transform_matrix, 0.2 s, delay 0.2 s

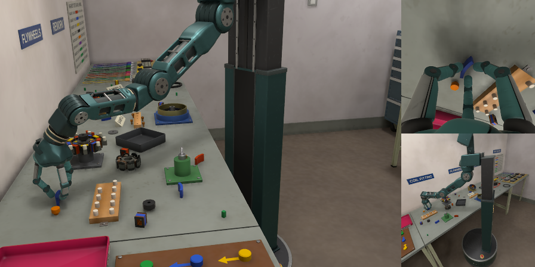R 690 47 811, 0 0 -100, -89 47 0, 24, tips 0 -20 153, 18 10 153, -18 10 153. Base. Camera 965 1040 1321, -58 -74 -34, -78 62 -2
matrix: -0.466 -0.885 -0.002 0.690 -0.885 0.466 0.002 0.047 -0.001 0.002 -1.000 0.811; gripper: 0.024; thumb: 0.000 -0.020 0.153; index: 0.018 0.010 0.153; middle: -0.018 0.010 0.153
base: 0.000 0.000 0.000

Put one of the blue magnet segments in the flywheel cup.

matrix: -0.465 -0.885 0.000 0.690 -0.885 0.465 0.002 0.047 -0.002 0.000 -1.000 0.810; gripper: 0.022; thumb: 0.000 -0.017 0.153; index: 0.015 0.009 0.153; middle: -0.015 0.009 0.153
